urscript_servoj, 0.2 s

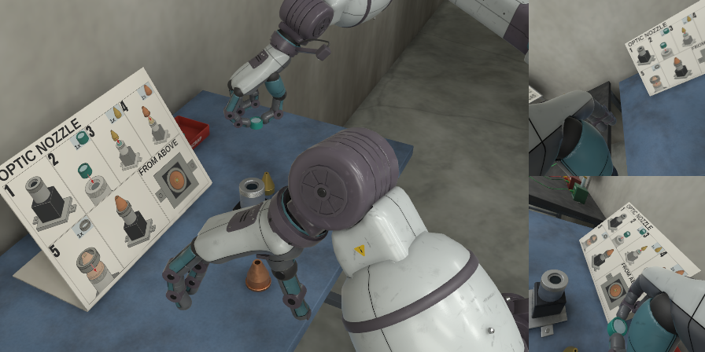R joints 143 47 -98 110 80 -57 37, 767 -82 964, 2 1 -100, 85 52 3, 11, tips 24 35 133, 26 78 135, 9 56 79. L joints 84 73 -6 114 76 -102 25, 626 496 1097, 0 0 -100, -100 0 0, 119, tips 21 14 152, 30 -130 154, 6 -130 154. Torso joints 273. Base. Camera 465 975 1674, 21 -76 -61, -97 -24 -3
servoj([2.5027, 0.8221, -1.7183, 1.9236, 1.3974, -1.0033, 0.6490]) # right
rq_move(231) # right
set_thumb([0.024, 0.035, 0.133]) # right
set_index([0.026, 0.078, 0.135]) # right
set_middle([0.009, 0.056, 0.079]) # right
servoj([1.4729, 1.2699, -0.1023, 1.9818, 1.3335, -1.7741, 0.4308]) # left
rq_move(0) # left
set_thumb([0.021, 0.014, 0.152]) # left
set_index([0.030, -0.130, 0.154]) # left
set_middle([0.006, -0.130, 0.154]) # left
set_torso([0.273])
set_base([0.000, 0.000, 0.0000])

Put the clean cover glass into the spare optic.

servoj([2.5009, 0.7314, -1.7145, 1.9365, 1.3505, -1.0203, 0.7660]) # right
rq_move(255) # right
set_thumb([0.024, 0.040, 0.131]) # right
set_index([0.027, 0.071, 0.133]) # right
servoj([1.4608, 1.2720, -0.0972, 1.9833, 1.3337, -1.7675, 0.4311]) # left
set_torso([0.275])
set_base([0.000, 0.000, -0.0002])
